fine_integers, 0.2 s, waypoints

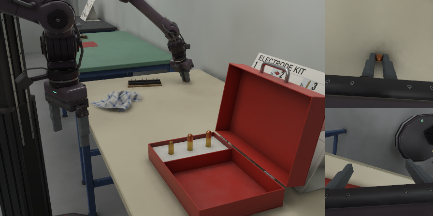R 336 -335 992, 0 0 -100, -87 50 0, 110. L 393 705 836, 17 38 -91, 91 -40 0, 15. Base. Camera 747 -990 1333, -26 90 -35, 96 27 -1
33559,-33514,99240,-15756,27170,-6,11000,39340,70487,83585,-23961,-15610,-5256,1519,0,0,0

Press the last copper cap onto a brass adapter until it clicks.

33552,-33505,99246,-15755,27166,-3,11000,39316,70510,83575,-23947,-15612,-5266,0,5,-2,-1
